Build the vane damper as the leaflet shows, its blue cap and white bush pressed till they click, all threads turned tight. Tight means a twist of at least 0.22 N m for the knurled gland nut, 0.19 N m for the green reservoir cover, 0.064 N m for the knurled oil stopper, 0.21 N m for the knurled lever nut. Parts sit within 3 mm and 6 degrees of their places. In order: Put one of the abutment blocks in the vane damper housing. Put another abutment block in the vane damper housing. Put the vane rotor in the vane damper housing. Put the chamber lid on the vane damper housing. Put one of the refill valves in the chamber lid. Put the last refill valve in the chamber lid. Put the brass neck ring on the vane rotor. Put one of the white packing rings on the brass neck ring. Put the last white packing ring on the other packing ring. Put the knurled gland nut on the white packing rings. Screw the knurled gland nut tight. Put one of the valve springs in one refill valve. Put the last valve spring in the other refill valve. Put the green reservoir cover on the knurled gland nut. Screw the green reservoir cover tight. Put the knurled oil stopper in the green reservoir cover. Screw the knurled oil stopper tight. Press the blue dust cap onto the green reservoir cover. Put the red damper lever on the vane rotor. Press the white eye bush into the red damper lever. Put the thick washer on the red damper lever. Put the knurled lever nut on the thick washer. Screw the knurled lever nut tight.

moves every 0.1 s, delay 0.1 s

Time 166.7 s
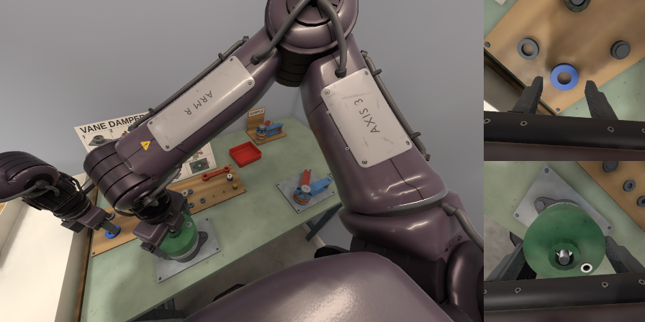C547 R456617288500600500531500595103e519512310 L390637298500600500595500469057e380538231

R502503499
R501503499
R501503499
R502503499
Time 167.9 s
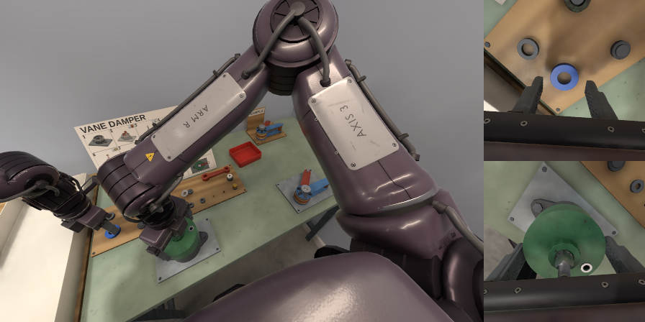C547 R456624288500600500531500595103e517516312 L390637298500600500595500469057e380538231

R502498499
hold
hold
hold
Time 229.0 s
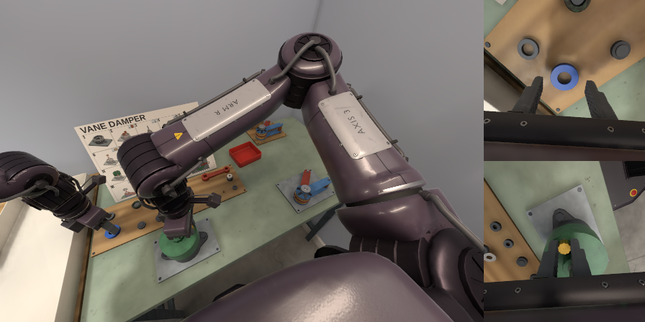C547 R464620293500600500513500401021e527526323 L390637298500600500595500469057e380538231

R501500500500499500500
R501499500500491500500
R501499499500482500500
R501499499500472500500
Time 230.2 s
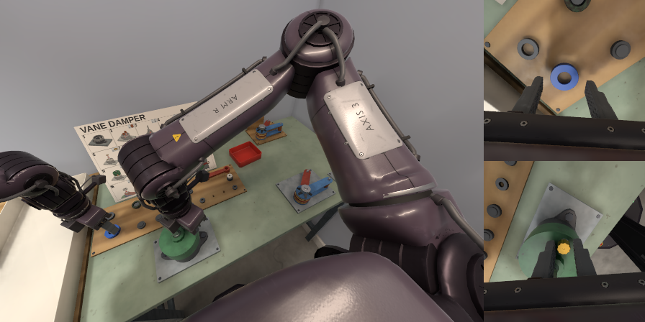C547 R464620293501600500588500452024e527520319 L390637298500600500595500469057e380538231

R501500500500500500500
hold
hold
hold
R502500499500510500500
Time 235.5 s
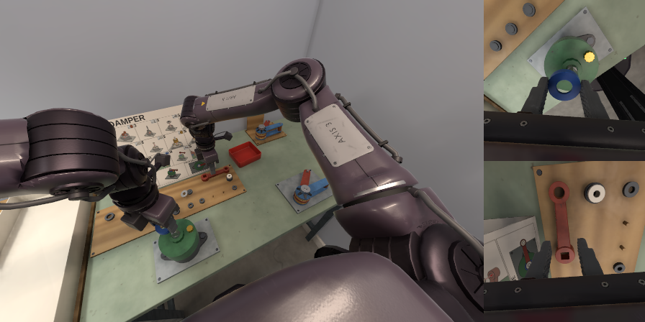C547 R467635360500600500546499411035e528536326 L453606288500600500595500469043e398513241

R500502499 L505513498
R500499498 L501508499
hold
hold
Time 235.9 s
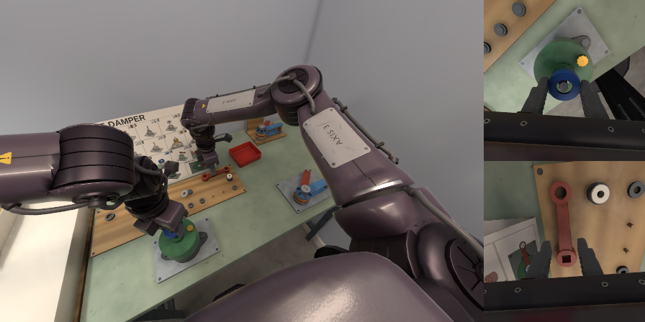C547 R467636361500600500546500411035e528539327 L455610288500600500595500469043e399515246

hold
hold
hold
R500499498 L499500499
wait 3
L500500498
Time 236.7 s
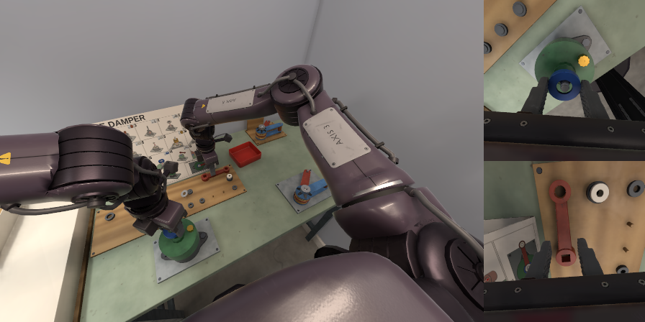C547 R466636361500600500546500411035e528539327 L455610288500600500595500469043e399515246

L500501498
L501503499
L501504499
L501505499
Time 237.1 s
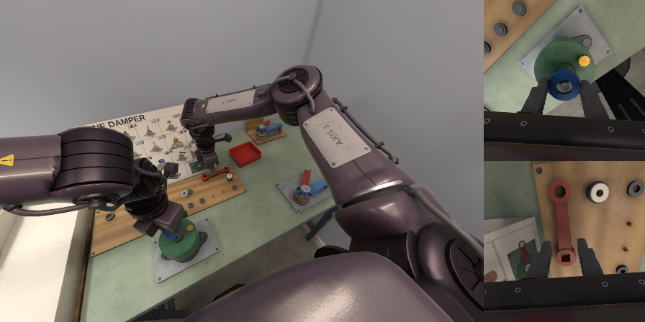C547 R466636361500600500546500411035e528539327 L455612288500600500595500469043e399515246

L501505499
L500504499
L500504499
L501505499
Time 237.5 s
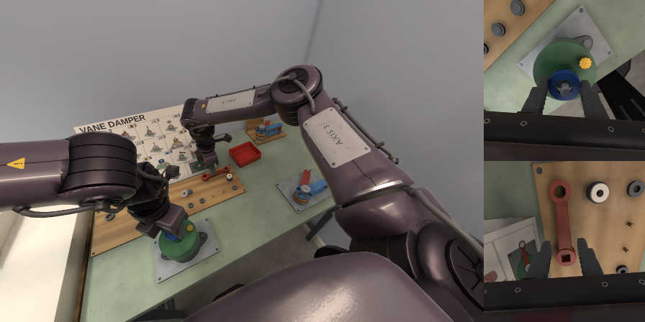C547 R466636360500600500546500411035e528539327 L455614288500600500595500469043e399516247

L501505499
L500505499
L500505499
L500504499
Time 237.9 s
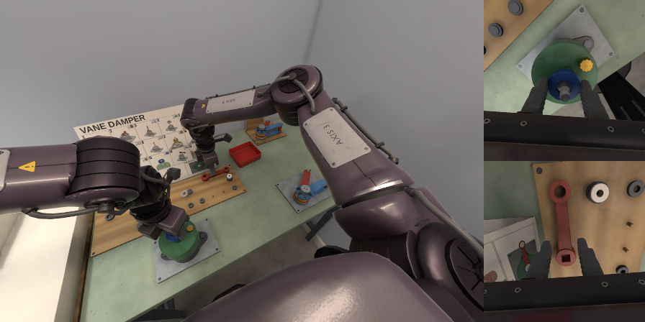C547 R466636360500600500546500411035e528539327 L455616288500600500595500469043e399518248

L501504499
L501505499
L500505499
L500503499
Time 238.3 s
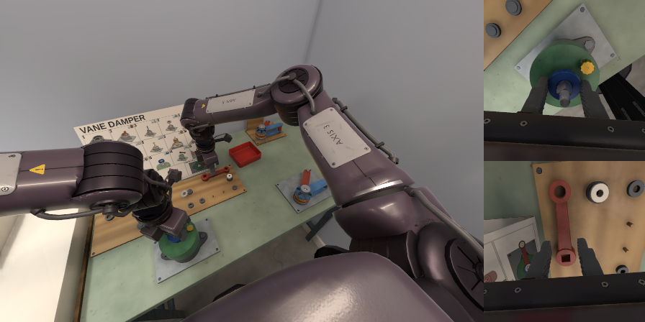C547 R466636361500600500546500411035e528539327 L455619288500600500595500469043e399519249

hold
R500500499
hold
hold
L500502499
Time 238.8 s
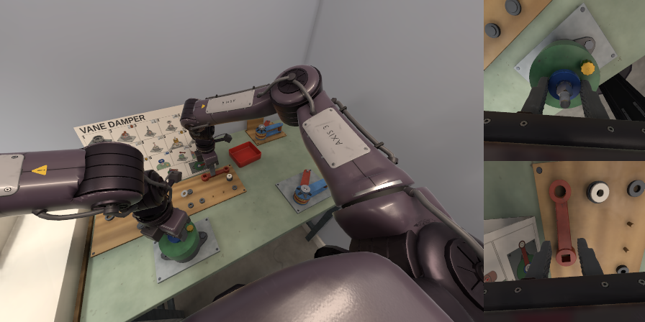C547 R466636361500600500546500411035e528539327 L455619288500600500595500469043e399519249

L500505499
L500507499
L500509499
L500509499
L500509499
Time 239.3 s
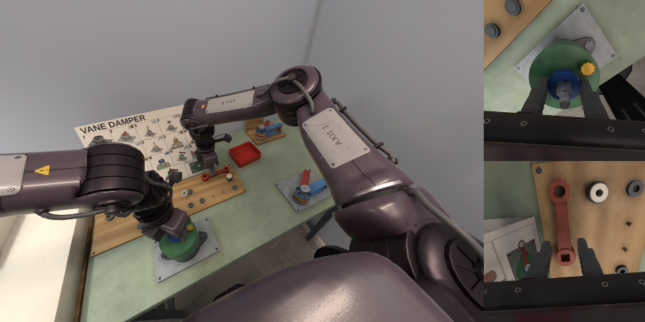C547 R466636361500600500546500411035e527539328 L455620289500600500595500470043e398520250

hold
hold
hold
R500503499 L500505498
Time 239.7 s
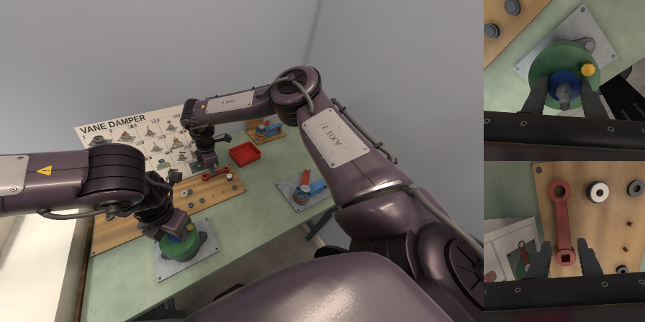C547 R466637361500600500546500411035e527539328 L455620289500600500595500470043e399520250

R500508499 L500503498
R500513499 L500501498
R501515499 L500499498
R501513499
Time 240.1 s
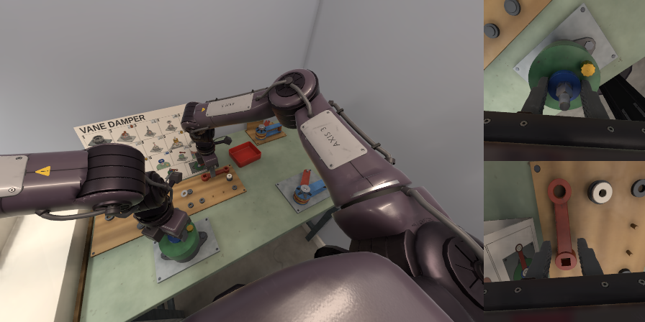C547 R466640361500600500546500411035e527541327 L455620288500600500595500470043e399520250

R501509498
R500504498
hold
hold
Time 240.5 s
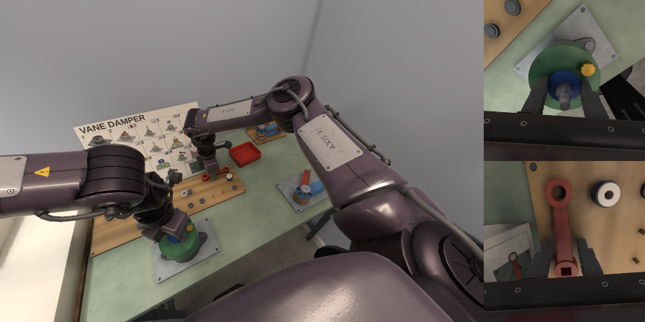C547 R466645360500600500546500411035e527544327 L455620288500600500595500470043e399520249

R501499499500500500465 L500499499500500500510
L500499499500500500508
hold
hold
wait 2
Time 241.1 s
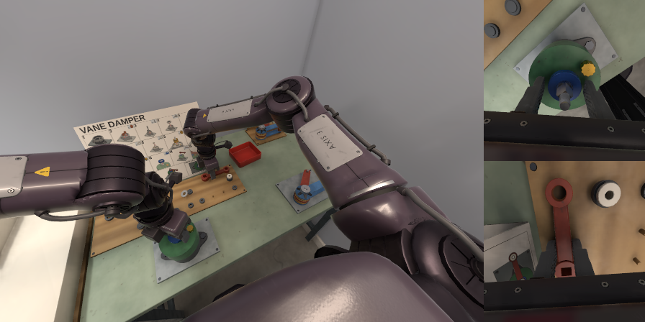C547 R466645360500600500546500411021e527544328 L455620288500600500595500470053e399520250

L501498499
L501491499
R500498498 L500483499
R500492498 L499471499e501485487
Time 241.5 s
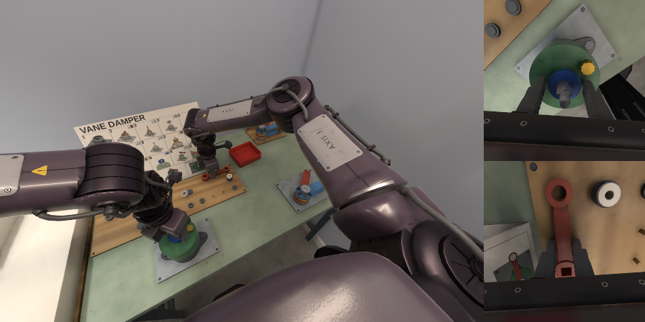C547 R466645360500600500546500411020e527544328 L455618288500600500595500470051e399519249

R500482498 L497463500500501500492
R501470493 L490469504500504500500
R500461485 L481482509500508500500
R498461473 L470495516500511500500
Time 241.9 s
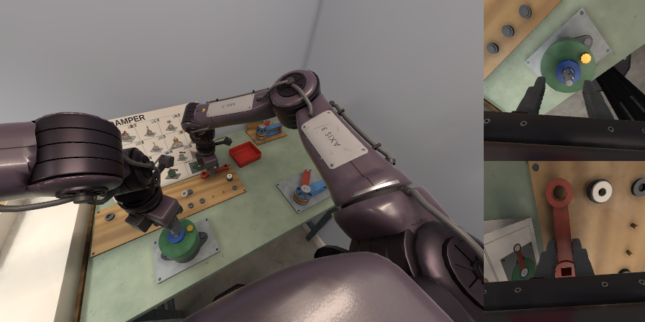C547 R466638359500600500546500411020e529540327 L452605289500600500594500467051e398512242

R498464464e510478496 L461506520500514500500
R498466460e509479495 L458515522500516500500
R497466459499501500500e506478493 L458520521500517500500
R497466458e503475490 L459522521501518501500
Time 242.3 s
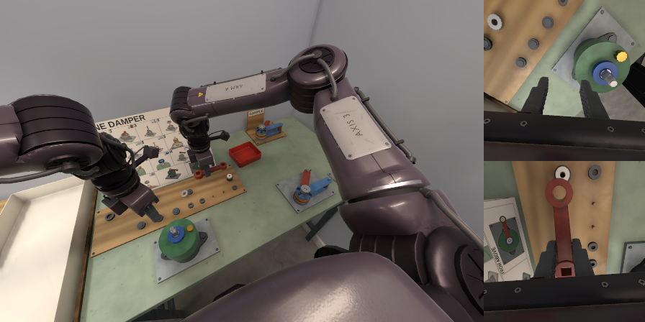C547 R465622345500600500546500411020e535530326 L437607298501600500586499448043e395514239

R498467457e502474488 L460522521501518501500
R498470455500500500500e499473486 L461523521501517501500e495517511
R498475453e498478487 L463521520501516500500e495520512
R497484450e495488491 L472516514500512500500e496517510
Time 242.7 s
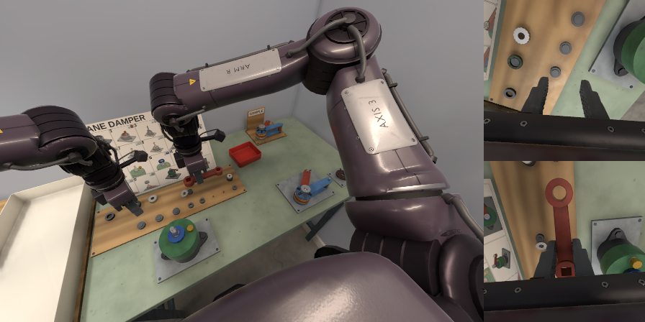C547 R464608327500600500545500411020e537518321 L418617307500600500569500427043e393520242

R497492448e491495495 L483510509501507501500e497515507
R497496448e488498496 L493504504501503501500e498509504
R498499451e486500496 L499500500
R499505460e485503498
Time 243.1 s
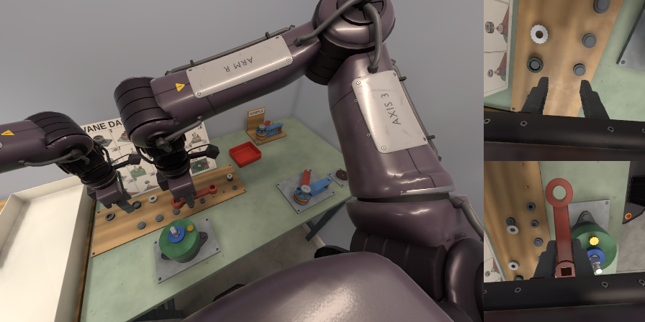C547 R463603304500600500545500411020e535514318 L409622312500600500559500419043e391525244

R499510473e486506500
R500513486499501500500e490508502
R501514494e493507502
R502508498500500500500
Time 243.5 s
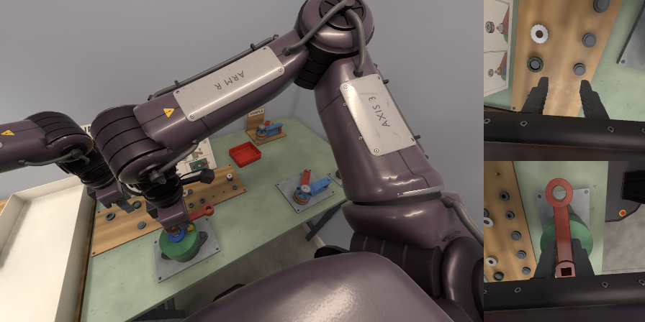C547 R462608292500600500545500411020e529516318 L409622312500600500559500419043e391525244

hold
hold
R501498499
hold
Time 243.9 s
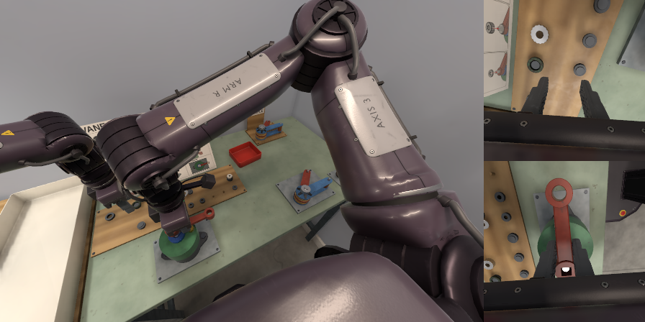C547 R462610292500600500545500411020e528517318 L409622312500600500559500419043e391525244

hold
R502499500 L502499500
R502499500
hold
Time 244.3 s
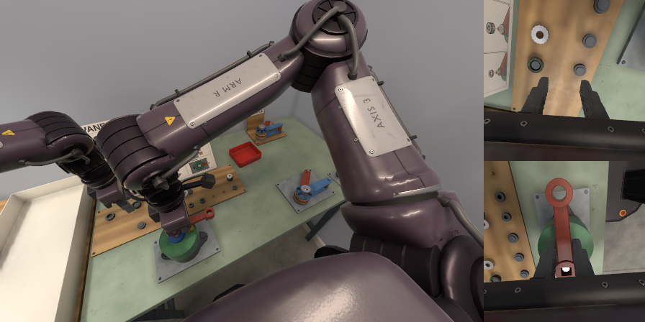C547 R462610292500600500545500411020e528517318 L409622312500600500559500419043e391525244

hold
R501499500
R501500500
R501501499
R501503499
